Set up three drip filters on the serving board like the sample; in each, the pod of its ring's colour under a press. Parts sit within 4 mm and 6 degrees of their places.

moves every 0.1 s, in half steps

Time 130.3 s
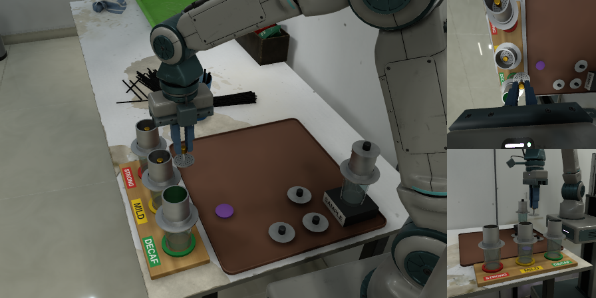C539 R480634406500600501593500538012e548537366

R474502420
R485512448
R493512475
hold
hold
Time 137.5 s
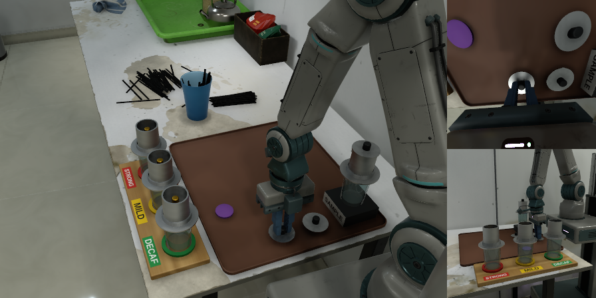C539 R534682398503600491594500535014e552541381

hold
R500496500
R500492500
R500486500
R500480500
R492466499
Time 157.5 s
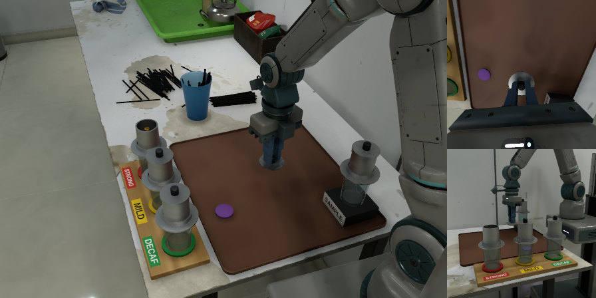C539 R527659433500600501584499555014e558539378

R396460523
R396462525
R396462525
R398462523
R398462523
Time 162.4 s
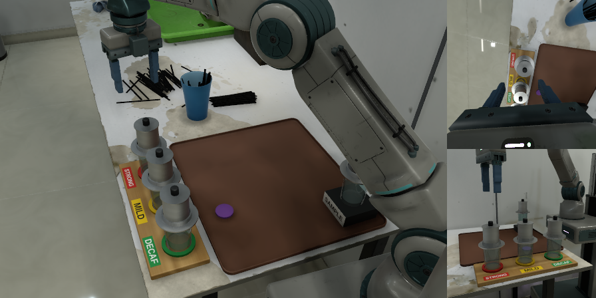C539 R454617443500600501583500555070e524562389

hold
hold
hold
hold
hold
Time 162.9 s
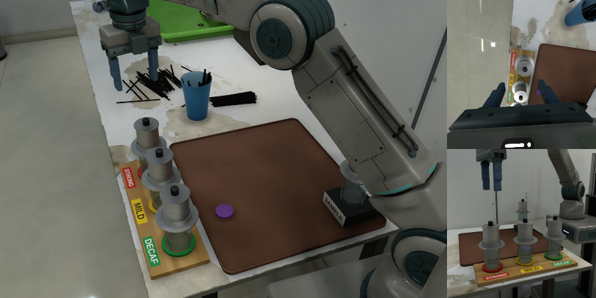C539 R454617443500600501583500555070e524562389

hold
hold
hold
hold
hold
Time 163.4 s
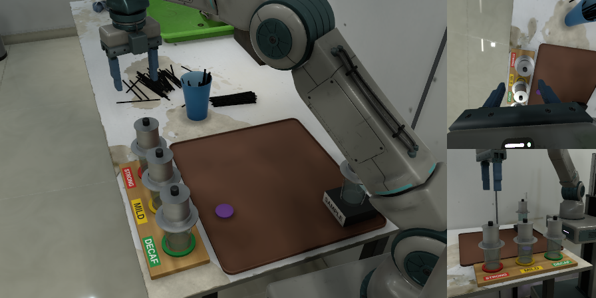C539 R454617443500600501583500555070e524562389

done
